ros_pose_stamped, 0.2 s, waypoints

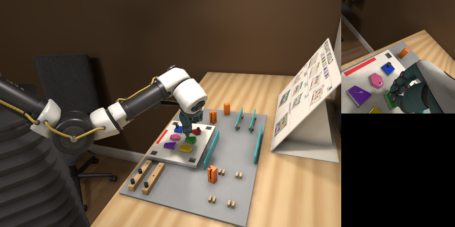R 560 -202 67, -1 7 -100, 50 86 6, 2, tips 15 38 124, 23 53 125, 6 57 125, -10 43 56, -22 41 51. Base. Camera 222 -856 559, 35 80 -49, 89 -45 -10
pose: {position: {x: 0.5603, y: -0.2016, z: 0.0671}, orientation: {x: -0.258, y: -0.966, z: -0.033, w: 0.013}}
gripper: {position: 0.0019}
thumb: {thumb_x: 0.0152, thumb_y: 0.0382, thumb_z: 0.1239}
index: {index_x: 0.0232, index_y: 0.0533, index_z: 0.1254}
middle: {middle_x: 0.0057, middle_y: 0.0570, middle_z: 0.1253}
ring: {ring_x: -0.0101, ring_y: 0.0432, ring_z: 0.0558}
little: {little_x: -0.0218, little_y: 0.0414, little_z: 0.0512}
base: {forward: 0.0000, left: 0.0000, turn_left: 0.000}

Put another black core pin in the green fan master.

pose: {position: {x: 0.5605, y: -0.2019, z: 0.0641}, orientation: {x: -0.258, y: -0.966, z: -0.033, w: 0.012}}
gripper: {position: 0.0000}
thumb: {thumb_x: 0.0157, thumb_y: 0.0503, thumb_z: 0.1198}
index: {index_x: 0.0219, index_y: 0.0477, index_z: 0.1234}
middle: {middle_x: 0.0055, middle_y: 0.0495, middle_z: 0.1221}
ring: {ring_x: -0.0102, ring_y: 0.0435, ring_z: 0.0556}
little: {little_x: -0.0214, little_y: 0.0414, little_z: 0.0512}
base: {forward: -0.0001, left: -0.0001, turn_left: 0.000}
